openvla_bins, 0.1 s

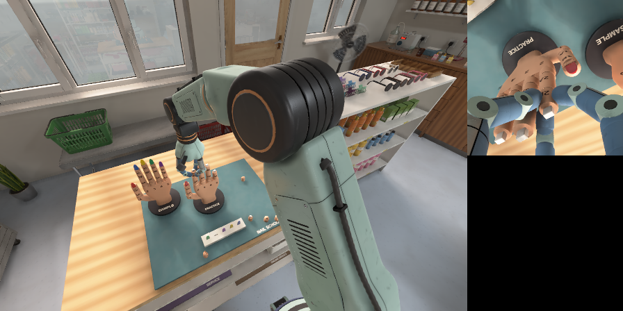R -140 59 666, 0 74 67, -82 -39 42, 12, tips 0 -12 146, 15 8 146, -12 7 145. Base. Camera 712, 0 -73 -68

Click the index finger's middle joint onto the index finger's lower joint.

128 130 130 128 128 128 48 128 129 127 127 127 127 129 127 127 128 128 128
